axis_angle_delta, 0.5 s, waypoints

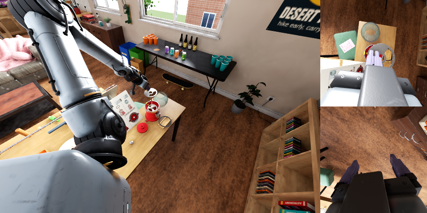R 602 -233 128, 0 0 -100, 0 -100 0, 94. L 194 699 333, 42 34 -84, 62 -78 0, 4. Base. Head 80 50. Camera 173 76 866, 11 63 -77, 98 -18 0

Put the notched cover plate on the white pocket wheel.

right position: 0.0 0.0 0.0
left position: 0.1 1.2 -13.5; rotation: -0.13 0.03 0.99 2.2; gripper: 0.0
